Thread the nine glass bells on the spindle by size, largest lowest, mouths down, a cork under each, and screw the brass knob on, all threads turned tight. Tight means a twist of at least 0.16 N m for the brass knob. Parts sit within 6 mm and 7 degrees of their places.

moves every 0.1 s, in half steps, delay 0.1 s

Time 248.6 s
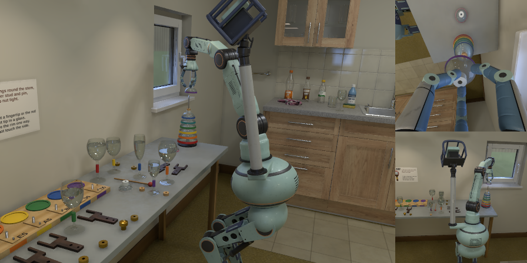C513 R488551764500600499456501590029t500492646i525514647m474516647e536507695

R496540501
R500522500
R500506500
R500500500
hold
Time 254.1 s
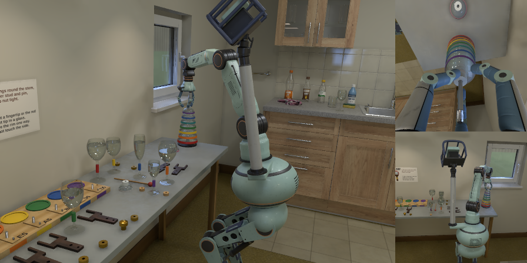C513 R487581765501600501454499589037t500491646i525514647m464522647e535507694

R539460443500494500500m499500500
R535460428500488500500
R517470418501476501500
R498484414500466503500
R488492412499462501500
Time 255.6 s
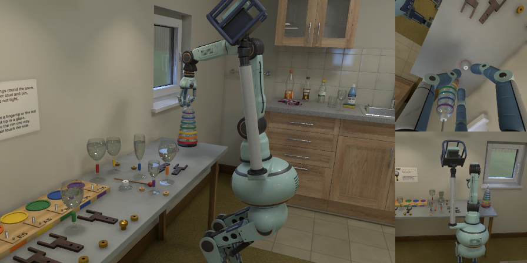C513 R486569701495600499403495524037t500492646i525514647m463522647e562493659

R477494418497462503500
R476494417497462503500
R476494417496464501500
R473494414496462501500
R470494414496462501500
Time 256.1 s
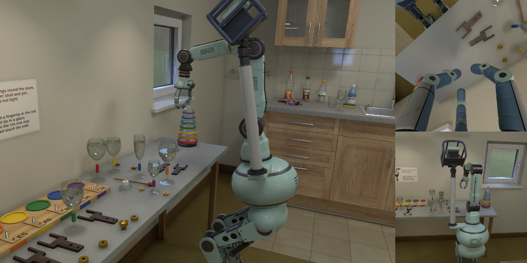C513 R480568679494600495401494490037t500492646i525514647m463522647e567493661

R469494415496462501500
R466494415496462501500
R464494414496462501500
R462496414496462501500
R457494412496462501500
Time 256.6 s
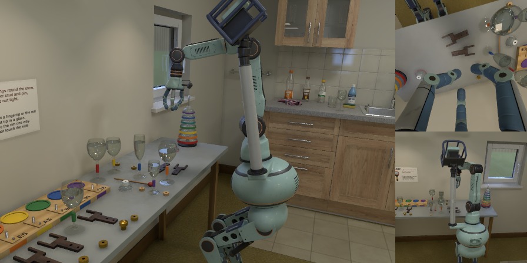C513 R471566655496599491411492455037t500492646i525514647m463522647e560493665

R457494412497464500500
R456494411497462500500
R456496411496462501500
R456502414496462501500
R459508420496462501500
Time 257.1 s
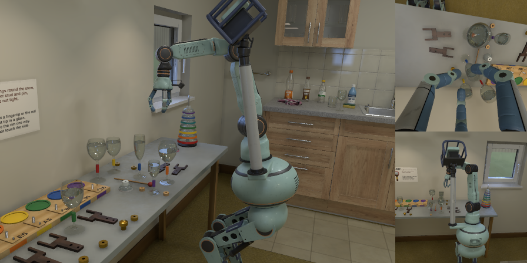C513 R459565631499599488432491427037t500492646i525514647m463522647e544496662

R460512424494462500500
R464518431496464499500
R467526436496464499500
R467534439496462501500
R472540444496462501500
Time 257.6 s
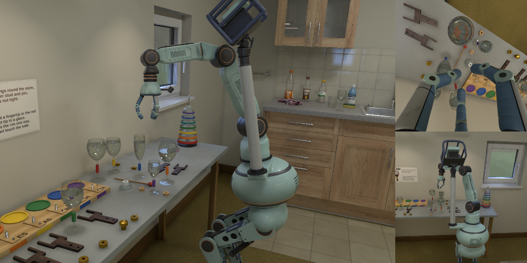C513 R449570612505599486462489408037t500492646i525514647m463522647e528503654

R476546451496462499500
R477552455496462499500
R480558458496464499500
R483566463496464499500
R486572469497462497500
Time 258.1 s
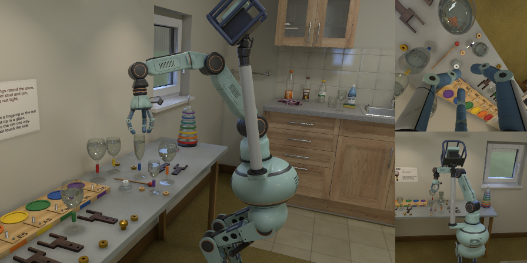C513 R443584599512598486496486401037t500492646i525514647m463522647e515512645

R487580473497462497500
R490586476497462497500
R493592482497464497500
R496596484497464497500
R497600489497462497500
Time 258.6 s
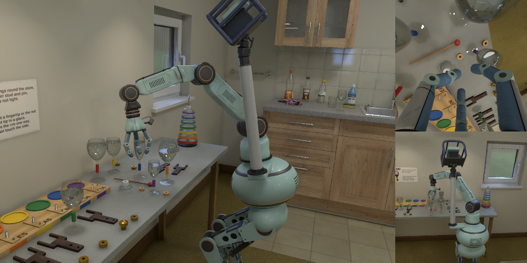C513 R440607592520597489530483406037t500492646i525514647m463522647e504523637

R497598489497464497500
R499580490499470496500
R499558493499478499500
R499530496500488500500
hold
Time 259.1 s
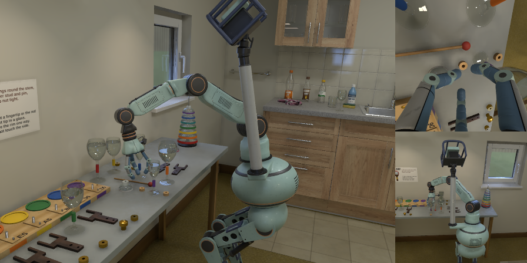C513 R440628590525597494554481418037t500492646i525514647m463522647e496535632

R500500500
R500500500
hold
R503504500
R506508500
R506510500
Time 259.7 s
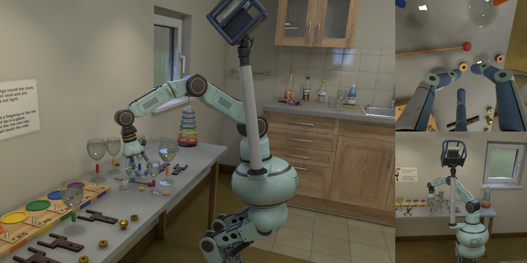C513 R440629590525597494555481418037t500492646i525514647m463522647e496536631

R504510499
R504510499
R507510499
R507510499
R506510500
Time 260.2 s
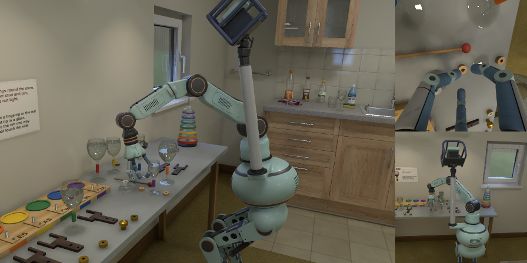C513 R442632590525597494555481418037t500492646i525514647m463522647e496536631

R506510500
R506510500
R507510499
R506510500
R504508499
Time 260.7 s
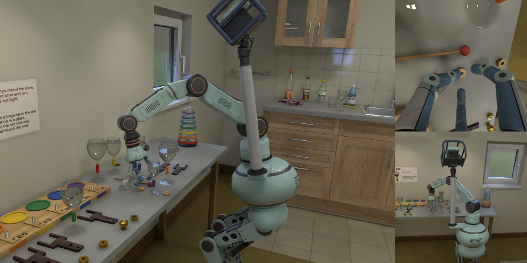C513 R443634589525597494555481418037t500492646i525514647m463522647e496536631

R504510499
R507510499
R506510500
R503510500
R501512499
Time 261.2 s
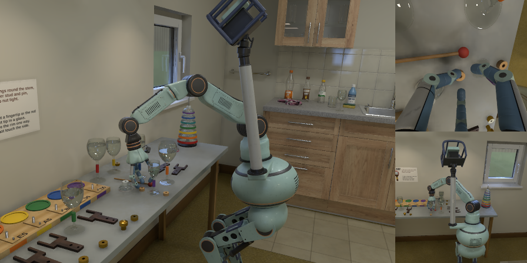C513 R445637589525597494555481418037t500492646i525514647m463522647e496536631

R503512497
R504510499
R503510500
R503512500
R503512500
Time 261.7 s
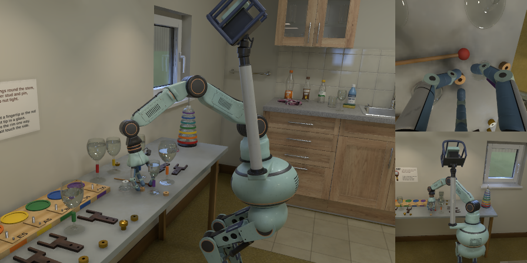C513 R445640589525597494555481418037t500492646i525514647m463522647e495537630

R501508499
hold
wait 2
Rm505497500
hold
Rm505497500
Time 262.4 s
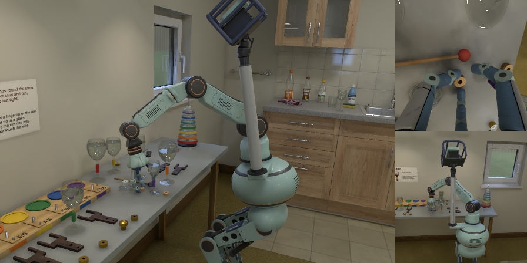C513 R446641589525597494555481418037t500492646i525514647m464521647e495538630

Rm505497500
Rm505497500
Rm505497500
Rm505497500
hold
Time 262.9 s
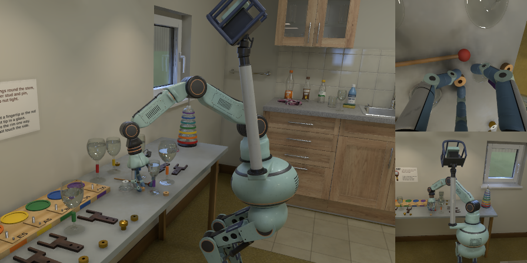C513 R446641589525597494555481418031t500492646i525514647m471517647e495538630

Rm506496499
Rt500502500m506495498
Rm507495498
Rt500504500m507494497
R500496500
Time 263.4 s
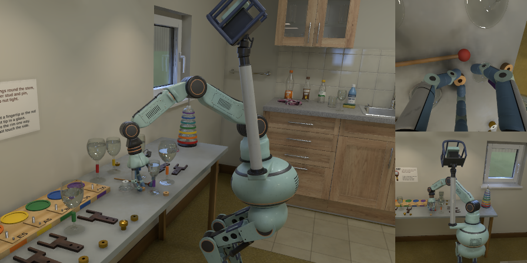C513 R446641589525597494555481418029t500491647i525514647m474515647e495538630

R493476501t500504499m507494497
R486450503500502500500
R480428506500508500500
R477416509500516500500
R473406510499526499500
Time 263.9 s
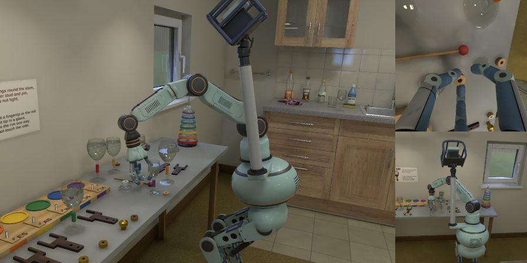C513 R443632589525597494553481417028t500491648i525514647m474514647e497535631

R472400511499534499500
R472400511500538500500
R472400511500538500500
R472402514501538499500
R473402518501538499500
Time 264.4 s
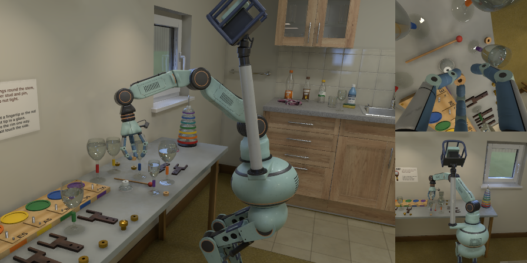C513 R436605592521597486525481405028t500491648i525514647m474514647e500528636

R477408523500538500500
R479414527500538500500
R482416533500538500500
R485422535500538500500
R489426542500538500500
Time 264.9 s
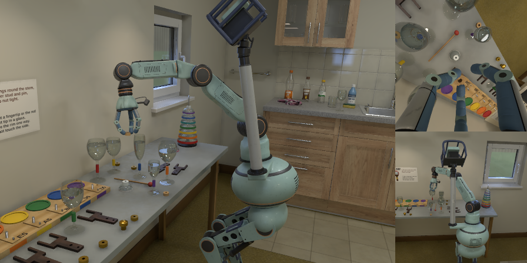C513 R429580599515597479490481402028t500491648i525514647m474514647e501525641

R492432548499538499500
R495436554500538497500
R495440559501538499500
R499446564500536500500
R502450569500536500500
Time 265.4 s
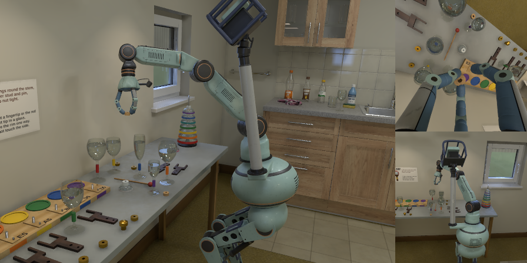C513 R427562612508597475456481412028t500491648i525514647m474514647e505520648

R506454576501538499500
R507460581501538499500
R513464586500538500500
R516470592500538500500
R519474598501538501500
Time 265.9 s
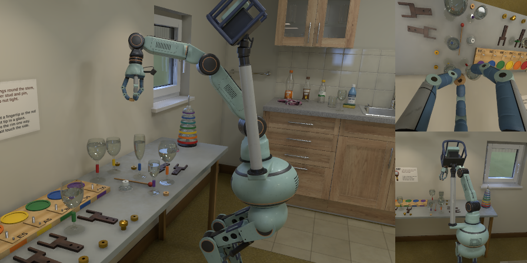C513 R429550633499596474428481433028t500491648i525514647m474514647e513512658

R520480599501536499500
R522482600501536499500
R523484602501536499500
R527488600500538500500
R531490599500538500500
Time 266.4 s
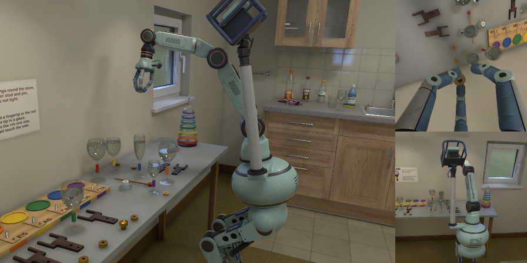C513 R434544660490596476410481462028t500491648i525514647m474514647e524505667

R534492599503538500500
R534494596503538500500
R537496596501538499500
R540498596501538499500
R541500595501538499500
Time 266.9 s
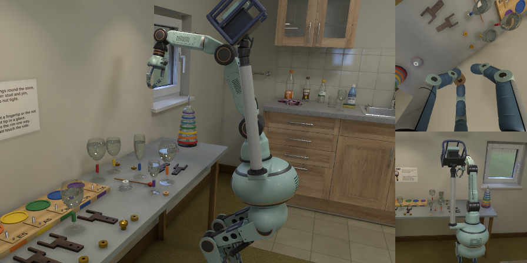C513 R443542687482596481402481496028t500491648i525514647m474514647e534501671

R544504592501538499500
R547506592501538499500
R550508589501538499500
R550510589501538499500
R553512589501538501500
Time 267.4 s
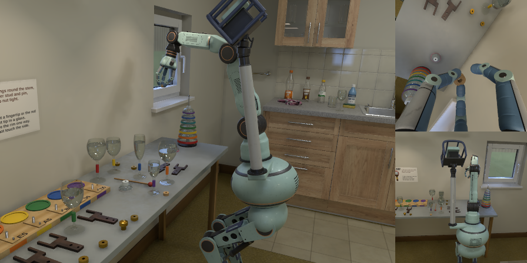C513 R455544712477597488407482531028t500491648i525514647m474514647e541498673

R555514586501538501500
R558516583501538499500
R560518582501538499500
R561520583501538499500
R561520583501538499500
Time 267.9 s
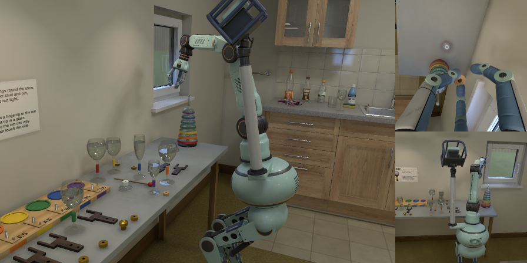C513 R471548735474596497423481562028t500491648i525514647m474514647e545497674

R561520583501538499500
R561520583501538499500
R560522579501536499500
R547532563501528499500
R528538537501518499500
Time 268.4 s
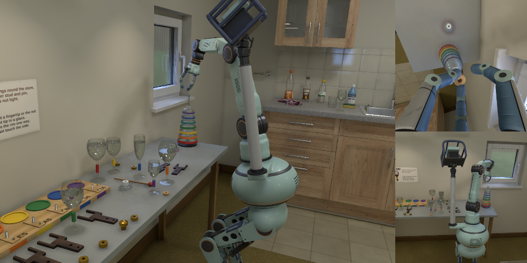C513 R487553758474596506450481584028t500491648i525514647m474514647e546498679

R513526518
R504508504500502500500
hold
hold
R489500503496498501500
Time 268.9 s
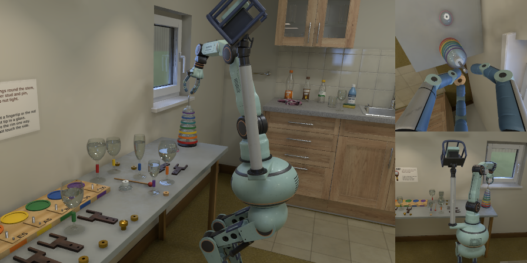C513 R491558763475597508457482588028t500491648i525514647m474514647e546499681

R479502507492498503500
R477504511492498503500
R482504510492498503500
R490502504
hold
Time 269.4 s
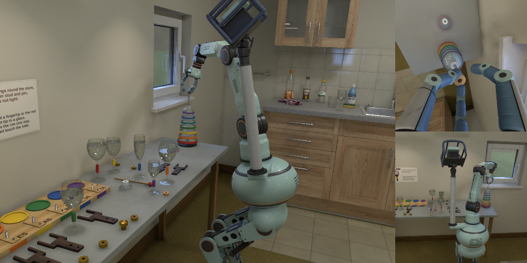C513 R487559765473596502456486588028t500491648i525514647m474514647e543501687

hold
hold
R500504500
R499506501
R499508501
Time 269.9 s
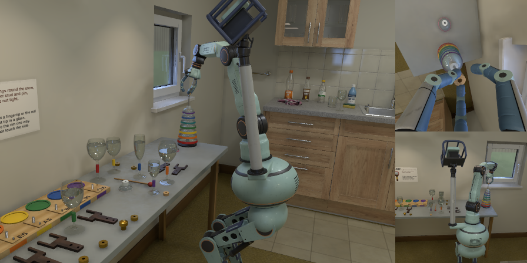C513 R487559765473596501455487589028t500491648i525514647m474514647e543501687

R500508500
R500510500
R499510499
R500512500
R501512499
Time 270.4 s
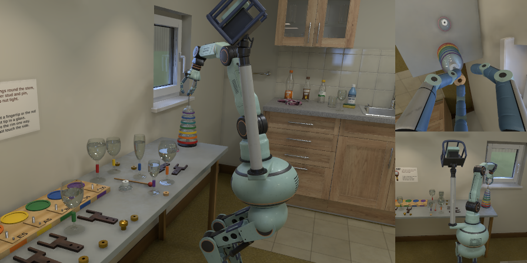C513 R486562765473596501455487588028t500491648i525514647m474514647e543502687

R500510500
R500506500
hold
R500500500
hold
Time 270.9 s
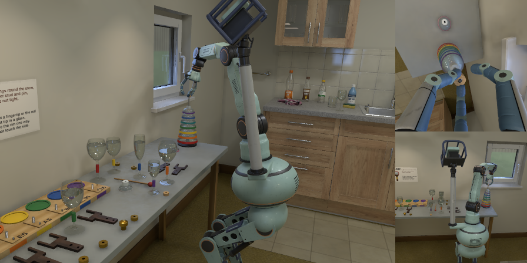C513 R487564765473596501455486588028t500492648i525514647m474514647e543501687

hold
hold
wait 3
R500498500
R500496500
hold
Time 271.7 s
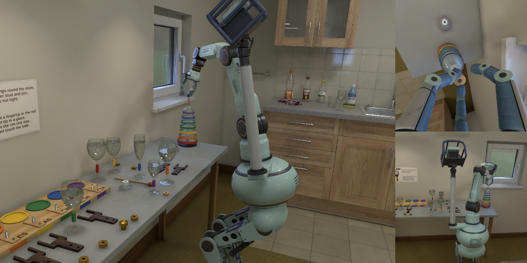C513 R487563765473596501455487589028t500491648i525514647m474514647e543502687

hold
R500502500
R500506500
R500508500
hold
hold
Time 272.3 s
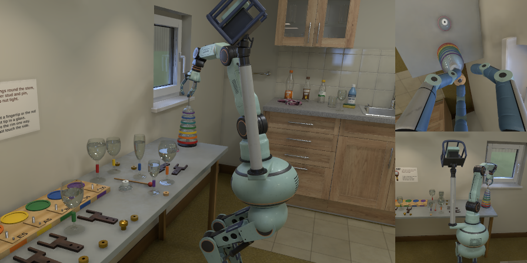C513 R487564765473596501455486589028t500491648i525514647m474514647e543502687

hold
R500526500
R500552500
R499554501
R500542500
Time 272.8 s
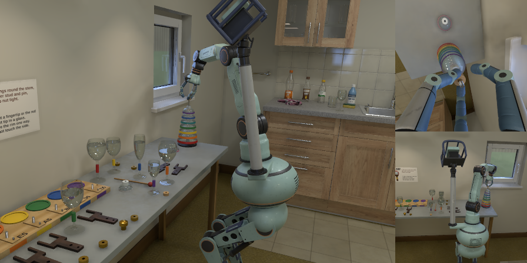C513 R487570765473596501455487589028t500492648i525514647m474514647e542502688

R500530500
R500520500
hold
hold
R500500500
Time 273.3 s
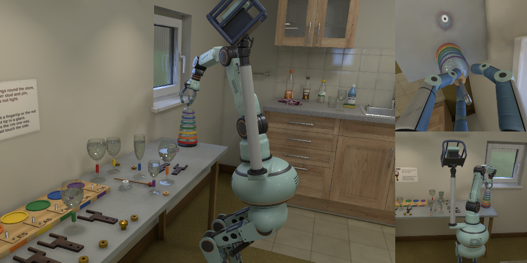C513 R486577765473596501455487588028t500492648i525514647m474514647e542502688

hold
Rt500501498m495503500
Rt500499498
Rt500497499m495503500
Rt500498498m494503500
Rt500500499m494503500
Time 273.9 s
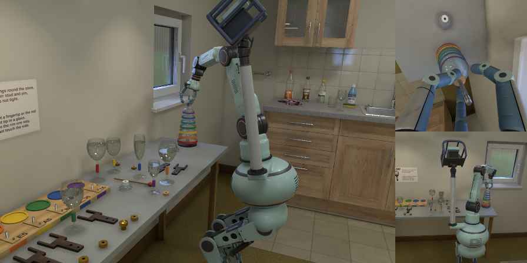C513 R486577765473596501455487588032t500491646i525514647m470517647e542502688

Rt500502500m494504500
Rt500502501
hold
hold
hold
